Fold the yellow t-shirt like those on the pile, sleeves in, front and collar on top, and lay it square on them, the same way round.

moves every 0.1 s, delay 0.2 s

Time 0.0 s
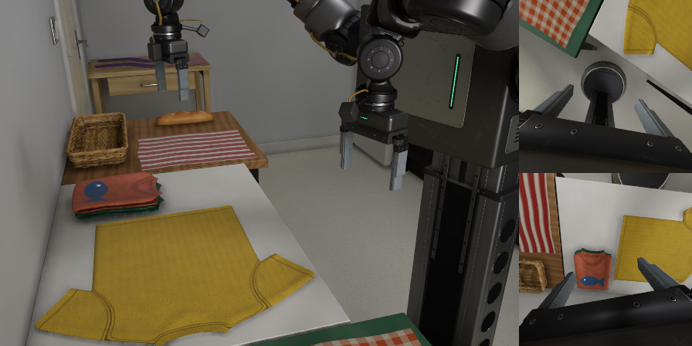C523 R451567533500600500556500417110e488483581 L552585450500600500444500583110e559500392

hold
B501500495
B503500481
R500500501 B506500463
B508500448
R499501503 B510499438
L499500502 B511499433
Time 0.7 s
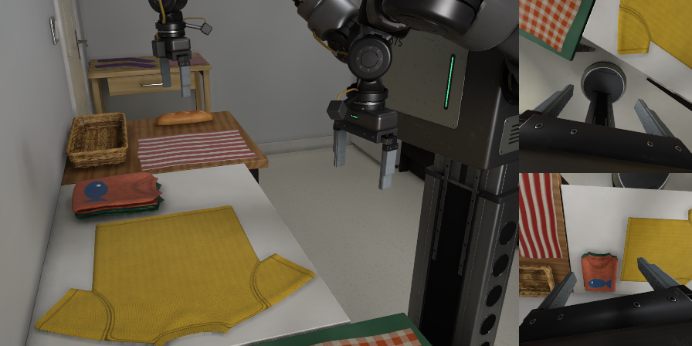C523 R452566543500600500550500413110e492483587 L547585453500600500450500586110e552500394

R501500501 B511499435
B509499444
B507500456
B504500473
R500499498 B504500489
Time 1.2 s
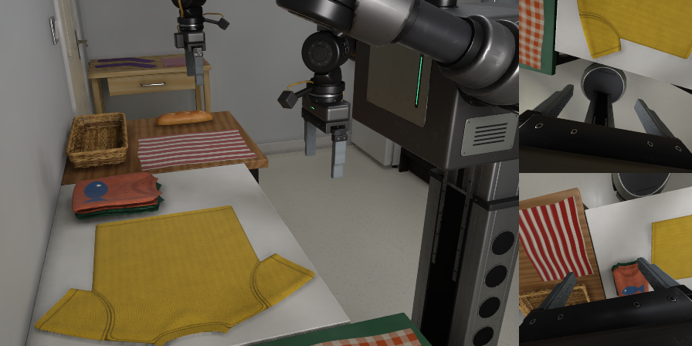C523 R460567577500600500529500404110e509483610 L532586467500600500471500596110e524500407

R500499496 L501500498 B513500498
R499499497 B528500501
B540500501
B546500501
L496501499 B542500501
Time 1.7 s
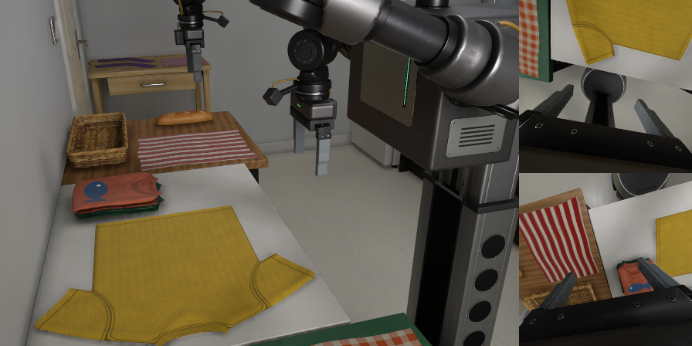C523 R456566579499600500526500403110e508483612 L524585467499600500474500597110e513500410

B531500500
B514500500
hold
hold
hold
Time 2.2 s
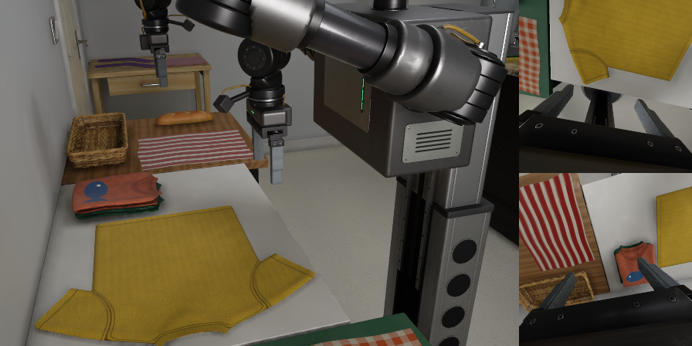C523 R438567574501600500526500403110e490483607 L506586462501600500474500596110e495500404

hold
hold
hold
hold
hold
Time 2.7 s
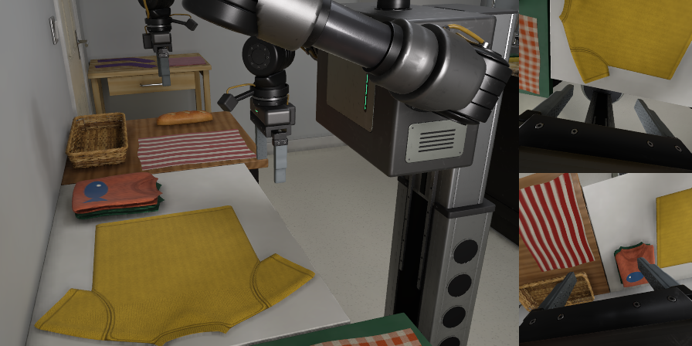C523 R439567574500600500526500403110e491483607 L507586462500600500474500596110e496500405

hold
hold
R499498500 L499498500
R500491500e500491500 L500491500e500491500
R501482500e500482500 L501482500e500483500
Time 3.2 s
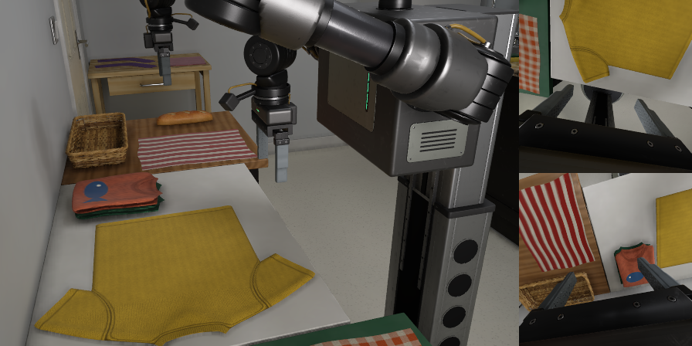C523 R439567574500600500526500403110e491483607 L508585462500600500474500596110e496500405

R501476499e500477500 L501476500e500477500
R501474500e501477499 L501475500e501476499
R500475500e501477499 L500476500e502476499
R500481500e500480500 L500481500e500480500
R500489500e498485501 L500488500e497487501
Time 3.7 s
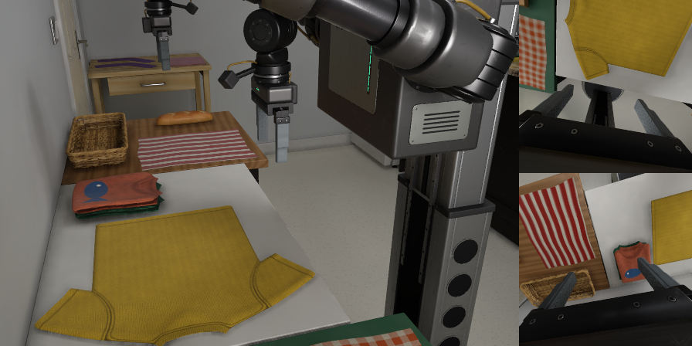C523 R439556574500600500526500403110e491474607 L508575462500600500474500596110e496491404

Re498494501
hold
hold
hold
hold
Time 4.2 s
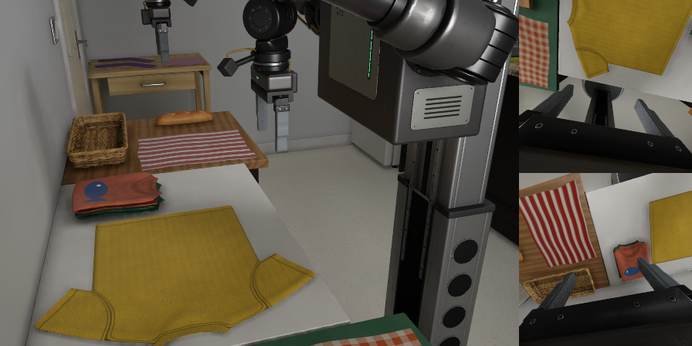C523 R439552574500600500526500403110e491468607 L508571462500600500474500596110e496486405

R501499500
R501500503
R501501508500501500500
R502502514499503501500
R504503520499504502500e512504515
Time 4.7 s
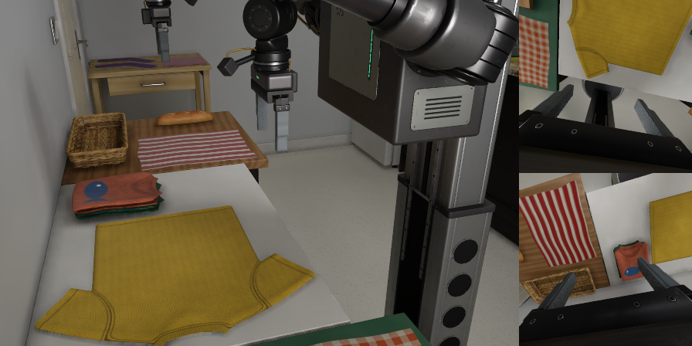C523 R440552575500600500526500403110e491468608 L508570462500600500474500596110e496485405

R506505525499504502500e515504518
R508507529498505501500e517507521
R511511531497505501500e519512524
R513515532497506501500e522516527
R516520532497506501500e522520528
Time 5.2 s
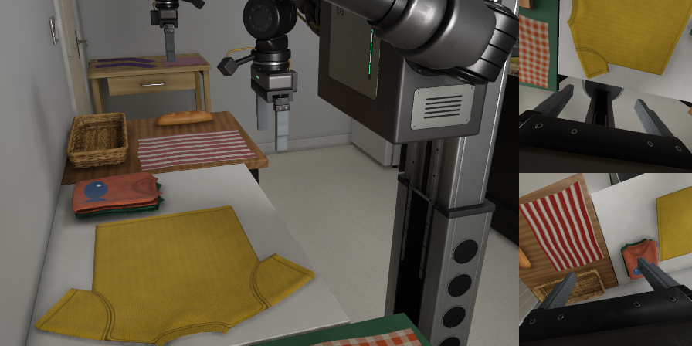C523 R443555587497600497518497402110e497470616 L508570462500600500474500596110e496485405

R518526530495505500500e523525529
R520531525494504500500e523530529
R522537518493504499500e522536528
R523543509492502499500e518541525
R522548500491500498500e515547523
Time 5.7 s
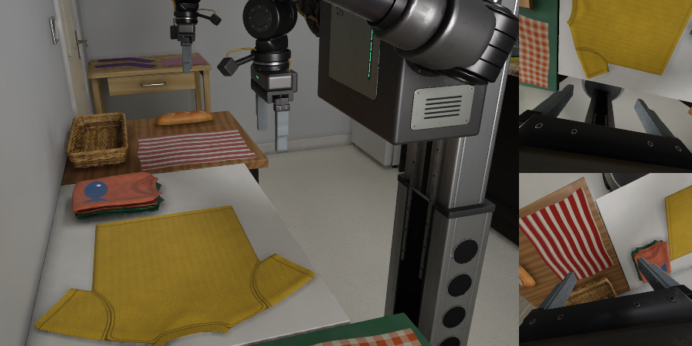C523 R452568603496599488509488401110e510483631 L508570462500600500474500596110e496485405

R521550488491498498500e511551519
R520553476490496498500e505554513
R518552463489493498500e497557506
R517550451489490498500e490559501
R515545442489487499500e482558495
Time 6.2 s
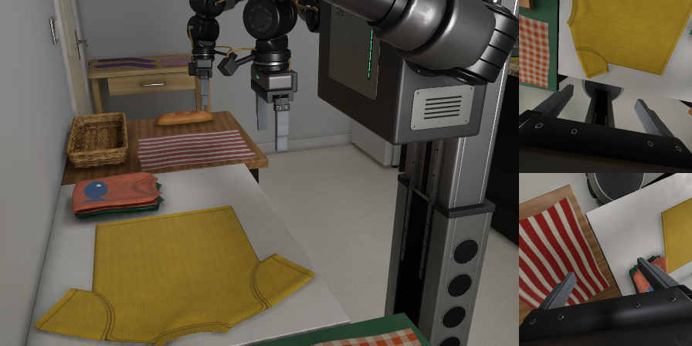C523 R463595597500595470511470405110e517508642 L508570463500600500474500596110e496485405

R515541434490484499500e478556488
R513532428490482501500e469549480
R515527425491480501500e464543474
R516520425493478503500e459536468
R517513428495476505500e456528463
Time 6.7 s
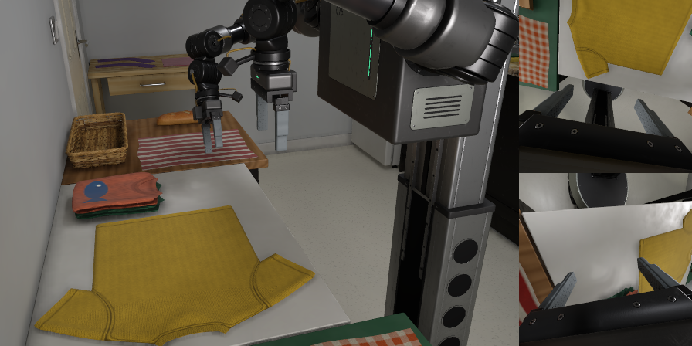C523 R471616563512588454536453419110e507538638 L508570463500600500474500596110e496485405

R517508434496475506500e454518459
R518505440497474507500e454510456
R518503449499473508500e454501453
R517501458501474509500e457494452
R514500467502474510500e460487452
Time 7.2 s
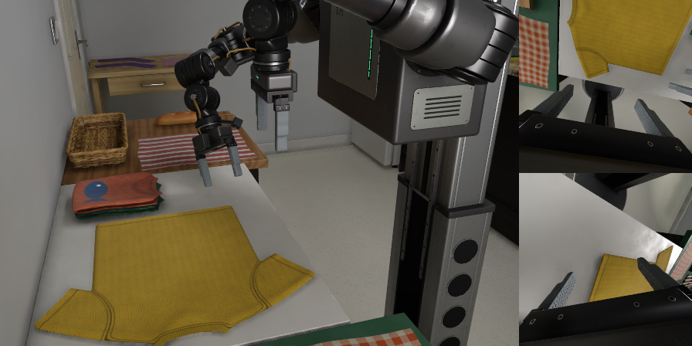C523 R479622528524587456572454448110e483552618 L508570462500600500474500596110e496485405

R511500476504475511500e464481453
R507500485505477511500e469476454
R504500492506478511500e473471457
R500499498507480511500e478471459
R496498501507482511500e482470462
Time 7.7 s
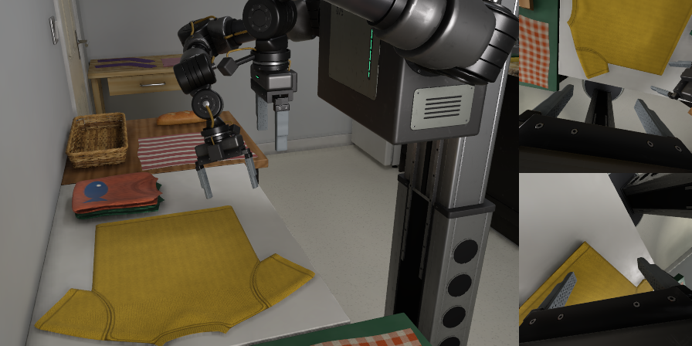C523 R485623514523594473595472485110e462544593 L508570462500600500474500596110e496485405

R493498504507484511500e486471466
R492498507507485510500e489472470
R490497508507487509500e492475473
R490496508506490508500e494477477
R491496508505492507500e497479481
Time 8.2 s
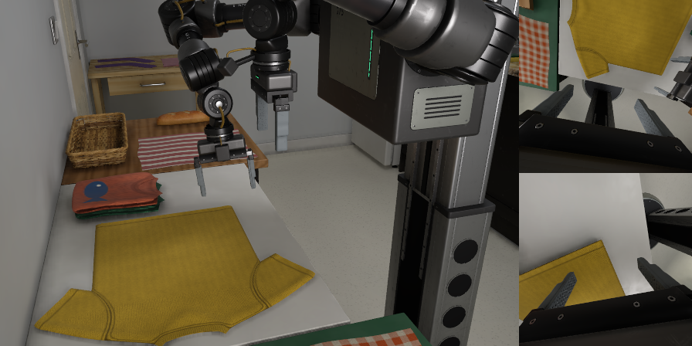C523 R482622516510599491599491514110e454529574 L508570462500600500474500596110e496485405

R492497507504494505500e498484485
R494497505503495503500e499489489
R496498503502497502500e500493491
Re500497495
hold
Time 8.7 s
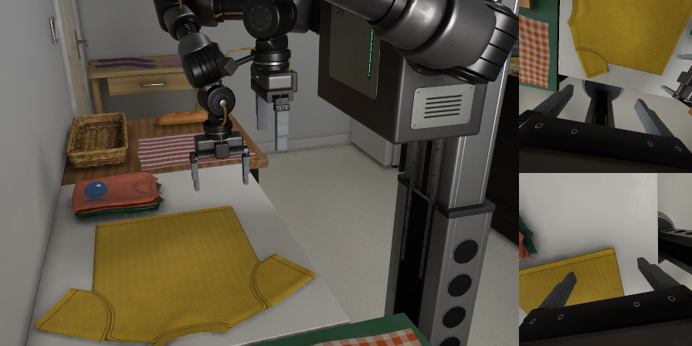C523 R478620519501600499597499526110e452519565 L508570462500600500474500596110e496485405

hold
hold
hold
hold
L500501499500498500500
L500502499500496500500
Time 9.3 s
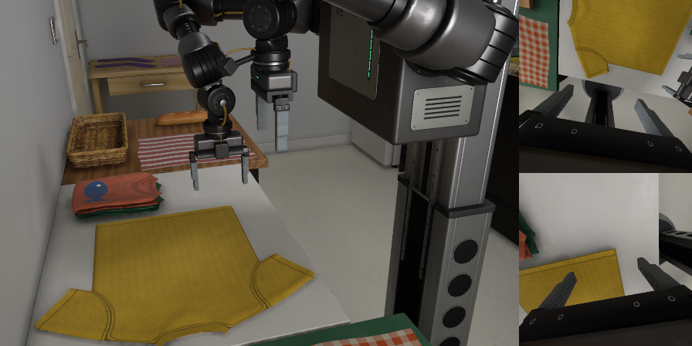C523 R478620519500600500597500526110e452518564 L508570462500600500474500596110e496485405

L500503500500493500500
L500504500500491500500
L499505500500489500500
L499506499500486500500
L500507499500483500500
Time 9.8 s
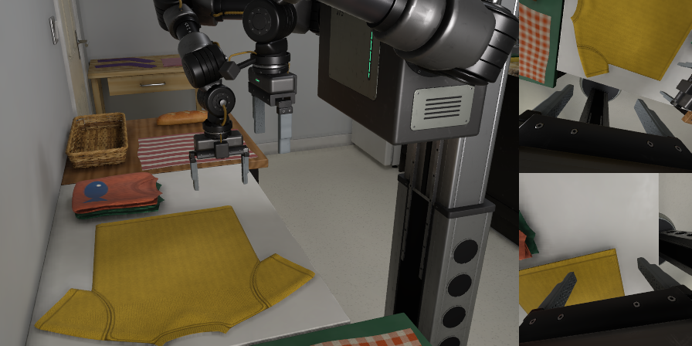C523 R478620519500600500597500526110e452518564 L508572462500600500463500593110e495486405

L500508499501481500500e499503499
L500509499501479500500
L499509498500477500500
L500511498500475500500
L499512498500473500500
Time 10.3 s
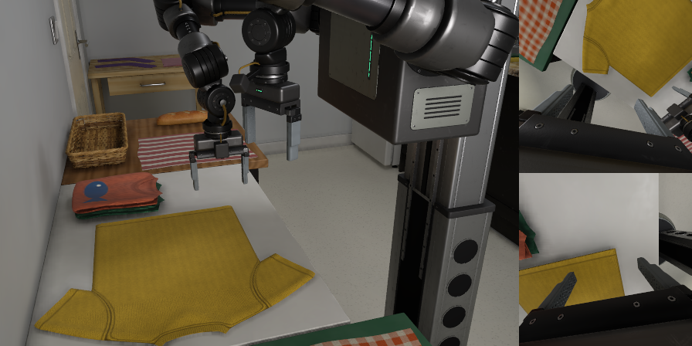C523 R478620519500600500597500526110e452518564 L507576462500600501434500575110e494489405

L500513498500471499500e498507500
L500513498500469499500e498506500
L501513498500467500500e497508500
L501514498500466500500e496511499
L501515497500465500500e497509500
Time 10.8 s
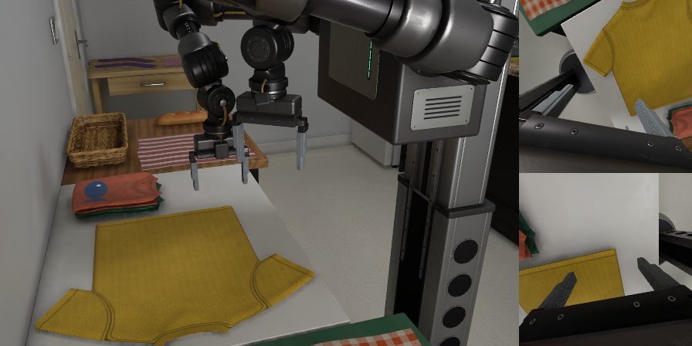C523 R478620519500600500597500526110e452518564 L507583461501600501405501530110e493493405

L501516496500464500500e497510499
L502516497500463500500e496511498
L502516497500462499500e497511499
L502516496500461499500e498511499
L503516496500460500500e497512498
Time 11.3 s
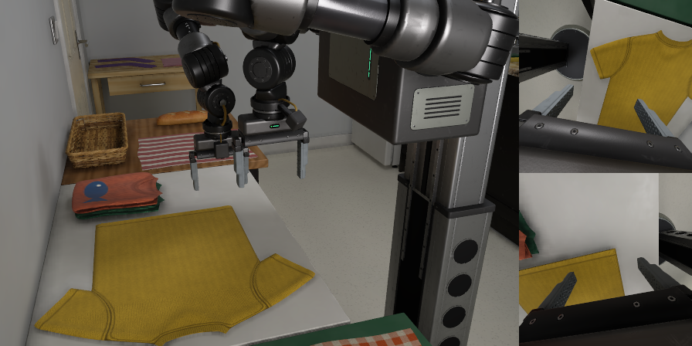C523 R478620519500600500597500526110e452518564 L508591459501600501406501465110e491499404

L503516496500460500500e498512501
L504517496500460499500e498512500
L504517496500460499500e498512500
L504516495499460500500e497512500
L505516495499460500500e497512500
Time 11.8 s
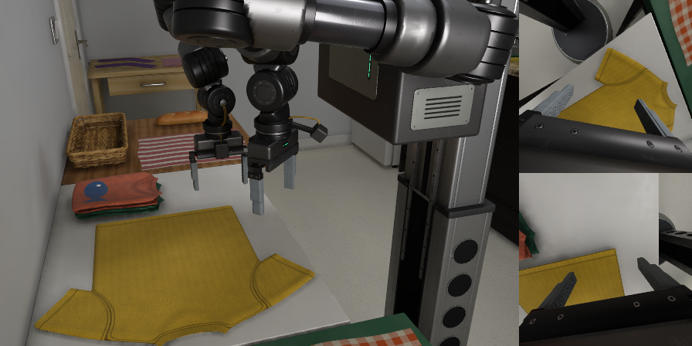C523 R478620519500600500597500526110e452518564 L509600457501600502455502411110e490505404

L505516495499460500500e498512502
L505515495499461499500e498511499
L506514495500462499500e499510498
L506514495500463500500
L506514495499464500500
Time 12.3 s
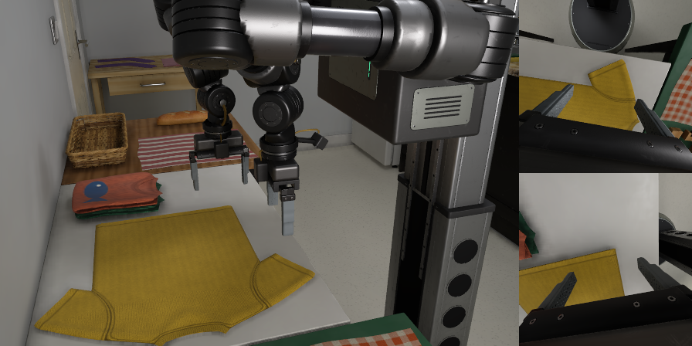C523 R478620519500600500597500526110e452518564 L512609454501600501526501404110e489512404

L505513495499465500500
L505513495499466500500e499508502
L506512495500468500500
L506510496500470500500
L506510496500471500500
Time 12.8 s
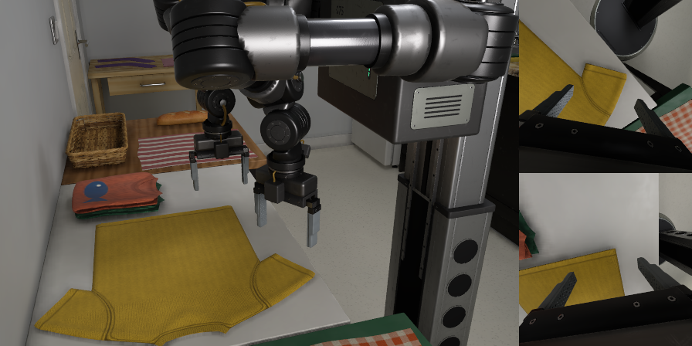C523 R478620519500600500597500526110e452518564 L514616452500600500579500439110e488518404

L505510496499473500500e500507501
L505509496499474500500e499506502
L505508496500477500500e500506500
L505508496500479500500
L503505497500481500500
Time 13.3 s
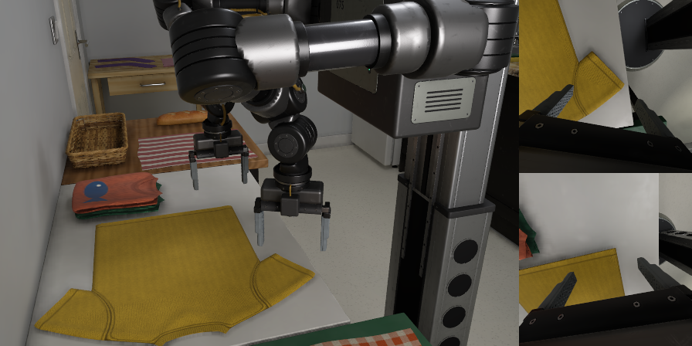C523 R478620519500600500597500526110e452518564 L517621449500600500599500486110e488522405

L503504498500484500500
L504505498500486500500
L503504498500488500500
L502504498500491500500
L501503499500494500500
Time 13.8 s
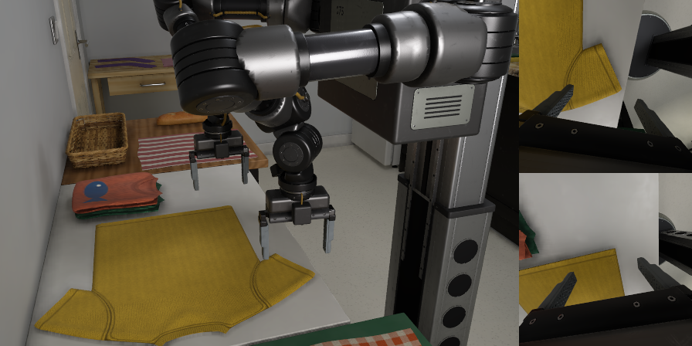C523 R478620519500600500597500526110e452518564 L519624448500600500598500518110e488526404

L501501499500496500500
L501500500
hold
hold
hold
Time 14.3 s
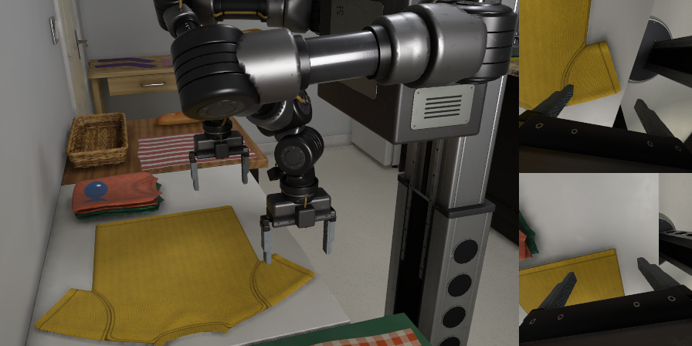C523 R478620519500600500597500526110e452518564 L520625448500600500597500526110e488527404

R500502500500500500482 L500501500500500500483
R501505500500500500464 L500503500500500500467
R501509500 L500506500
R501512501500500500460 L501508501500500500468
R501514501500500500460 L501510501
R501516501500500501460 L501511501499500500480e499509504
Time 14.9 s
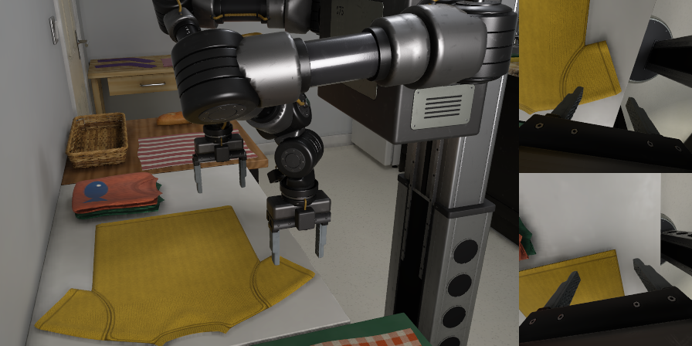C523 R478623519500600500597500526089e452520564 L520627448500600500597500526071e488529403

R502517501500500501470 L501511501e499509503
R502517501500500500481 L501511501500500500494e500509500
R501515501 L500511500
R501513501 L500509500
R501510500 L500506500
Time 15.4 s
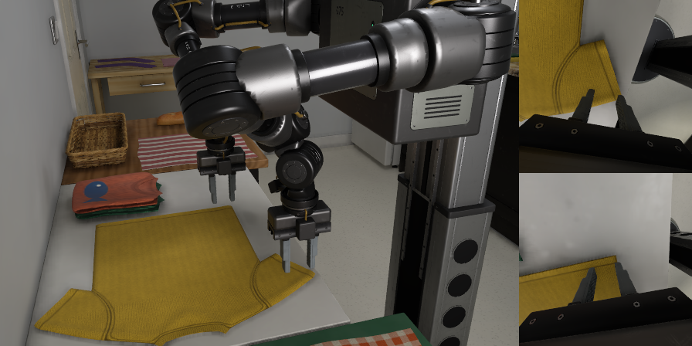C523 R479632520500600500597500526034e452528563 L520633448500600500597500526040e489534405

R501506500 L501504501
R500503500
R500501500
hold
hold
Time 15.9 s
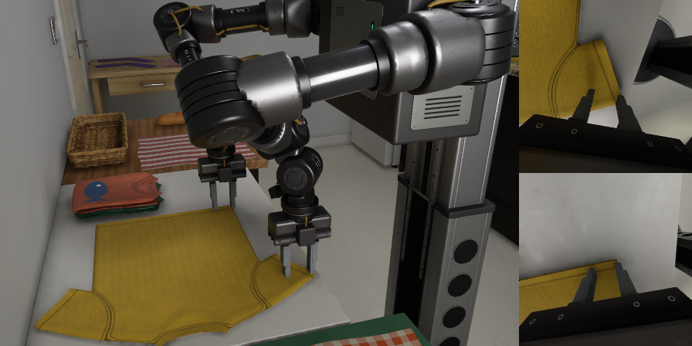C523 R479636520500600500597500526034e452532564 L520635448500600500597500526040e489537404

L500501500
R500501500 L500502500
R500502500 L500502500
R500503500 L500502500
L500502500
R500502500 L500502500
R500502500 L500502500
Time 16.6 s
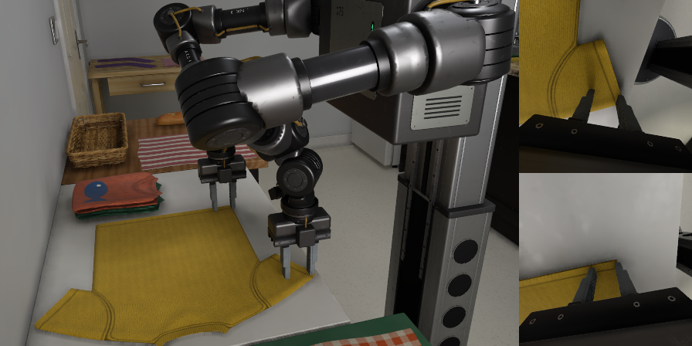C523 R479636520500600500597500526034e452533564 L520636448500600500597500526040e489538404

R501503500 L500503500
L500503500
R500502500
L500503500
hold
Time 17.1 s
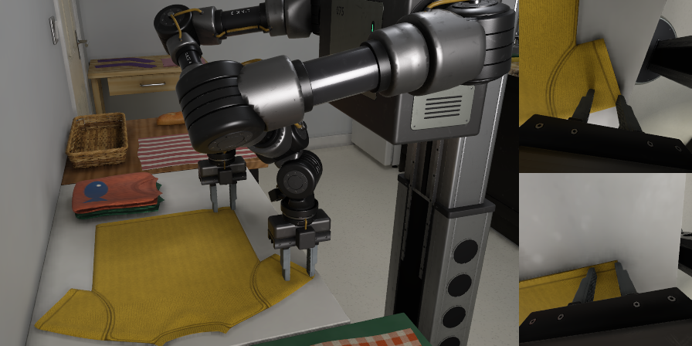C523 R479637520500600500597500526034e452534564 L520637448500600500597500526040e490539404

hold
L500502500
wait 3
R500503500501500500494 L500502500500499500493
R499502500 L499502499
R498502500500500499490 L498502499500500499490
R498502500 L497502499
R498502500500500500496 L496502499500500500492
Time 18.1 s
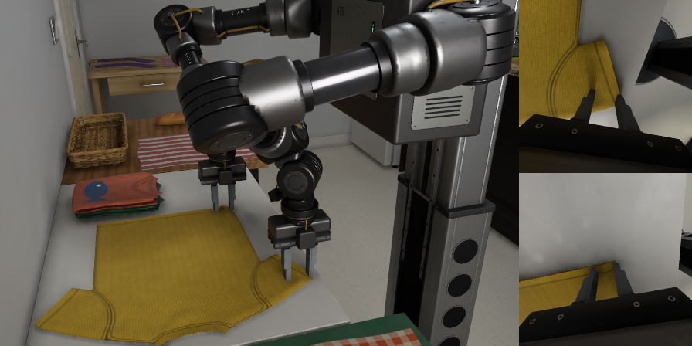C523 R479637520499600501597501526024e452533563 L520637448500600500596500527031e490539404

R497502499 L496502499
R497502499500500500496 L497502499500500500496
R497502499 L496502499
R497502500500500499495 L496502499499500500494
R496503500 L496503498
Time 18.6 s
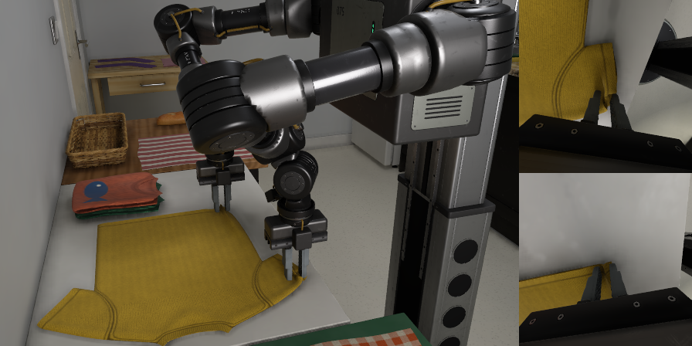C523 R478637520499600500597501526016e452533563 L519637448500600500596500526018e490538402

R497502500500500500497 L497502498500500500496
R497502499 L496502498
R497502499500500500497 L496503498500500500497
R497502499 L496502498
R497503500 L496502499
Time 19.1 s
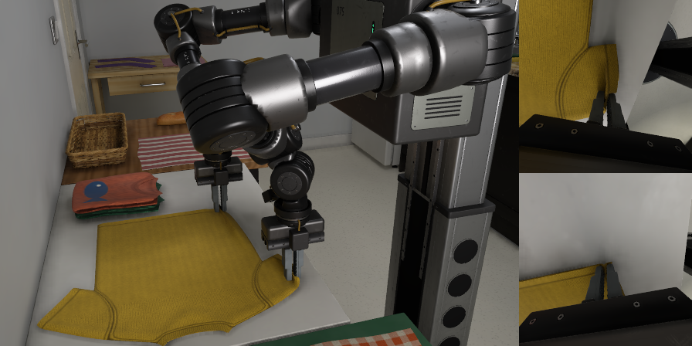C523 R476637519499600500596501526004e452533564 L517637447500600500596500526004e490538401

hold
R498502500
R499502500500500500490 L499502499500500500490
hold
hold
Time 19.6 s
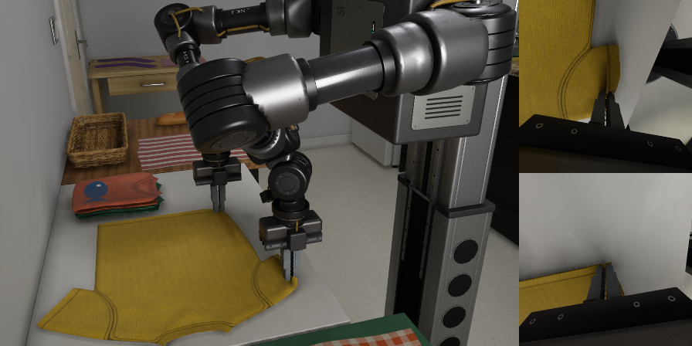C523 R476637519499600500597501526004e452533564 L516637447500600500596500526004e490537400

hold
L499503500
R499503500
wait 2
R499501500500500499500 L499498499
R499499500501500498500 L499493499500500499500
R499498500501500497500 L498489500500500498500
R499496499501500497500 L497486500500500497500
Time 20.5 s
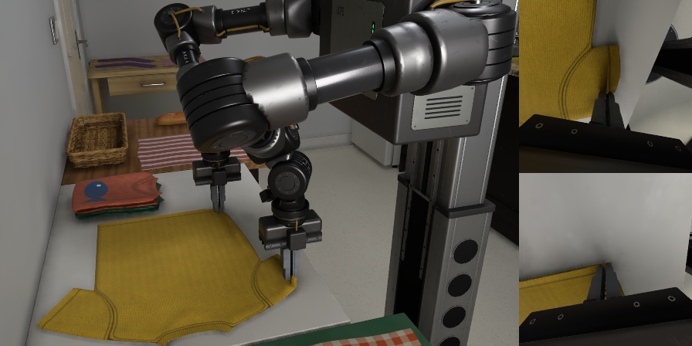C523 R476637519500600500597500526004e452533564 L516636447500600500596500526004e490537400

R499495499500500497500 L497485499501500497500
R499495499501500497500 L495484498501500497500
R498495499501500497500 L493484498501500497500
R497494499501500497500 L491484497501501497500
R496494500501500496500 L488484497501500497500
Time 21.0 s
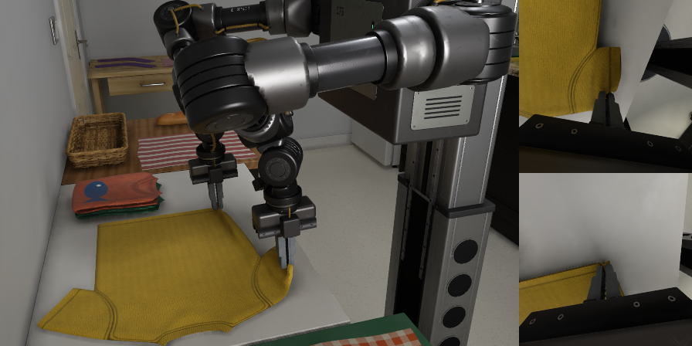C523 R475635519506600502596494526004e452531564 L514629447505600501596495527004e490530397

R496494499501500496500 L486483497501500496500
R496495498501500496500 L484484496501500496500
R495495498501500496500 L482485495501500496500
R494495498501500496500 L480487494501500497500
R493495498501500496500 L478487494501500497500e504484493
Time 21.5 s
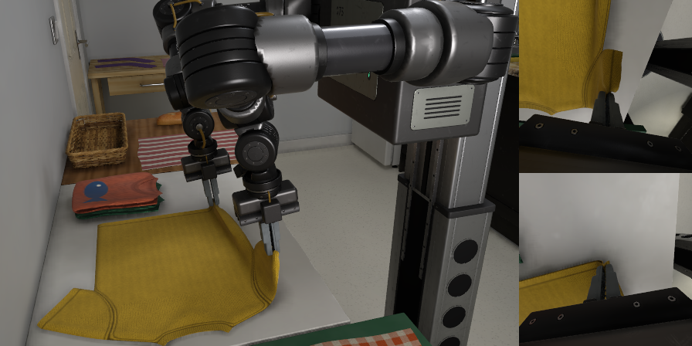C523 R473632518512599504596487526004e452528564 L507620445512599503596488526004e492520391

R493496499501500495500 L476489494501500496500e503486496
R493497499501500495500 L475492493501500496500e502489498
R492498498502500495500 L473494492501500496500e501493499
R492499497502500496500 L472496492501500496500e500497501
R493500497501500496500 L472499492501500497500
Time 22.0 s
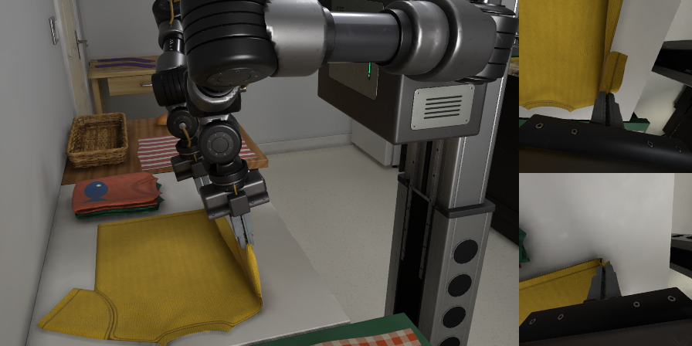C523 R469630517521598505594479526004e452526564 L494614441519598505595481526004e494513388

R492500498501500496500 L472501492501500497500
R492500498501500495500 L473503493501500497500
R492501498501500495500 L474506494501500496500
R493502498501500496500 L476509493501500496500
R493503499502500496500 L477510493501500497500
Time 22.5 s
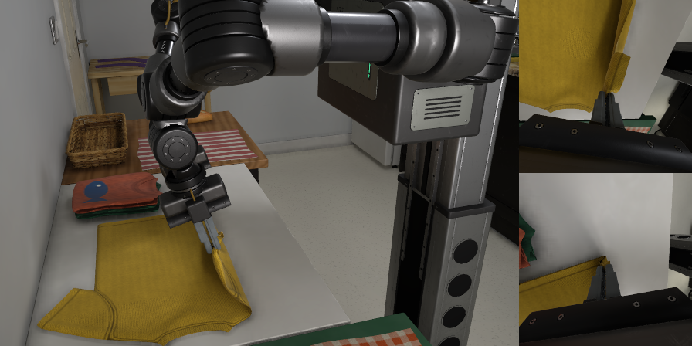C523 R465630516529596508592470525004e451526560 L479614437525597507593474525004e493513390

R494503499502500496500 L479512494501500497500
R494503498501500496500 L481513495500500497500
R495504498501500496500 L484514496500500497500
R496504499501500496500 L485514496501500497500
R497504499501500497500 L487515496501500497500
